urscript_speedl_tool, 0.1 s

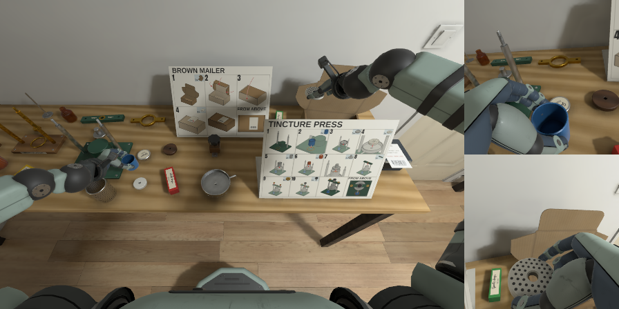R 269 386 528, -43 80 42, 71 1 71, 36, tips 13 5 104, 13 71 105, 5 38 53, -8 36 47. L -359 558 375, 46 82 35, 62 -2 -78, 39, tips 13 -12 105, 20 -64 106, 5 -64 106, -8 -35 50. Base. Head 0 54. Camera 692, 0 81 59, 100 0 0

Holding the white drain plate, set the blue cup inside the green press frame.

speedl(in_tool([0.000, 0.000, 0.000, 0.00, 0.00, 0.00]), a=5) # right
rq_move(189) # right
set_thumb([0.000, 0.000, 0.000]) # right
set_index([0.000, 0.000, 0.000]) # right
set_middle([0.000, 0.000, 0.000]) # right
set_ring([0.000, 0.000, 0.000]) # right
speedl(in_tool([-0.150, -0.175, -0.012, 0.36, 0.02, -0.58]), a=5) # left
rq_move(179) # left
set_thumb([0.000, 0.000, 0.000]) # left
set_index([0.000, 0.000, 0.000]) # left
set_middle([0.000, 0.000, 0.000]) # left
set_ring([0.000, 0.000, 0.000]) # left
set_base([0.000, 0.000, 0.00])
set_head([0.00, 0.00])
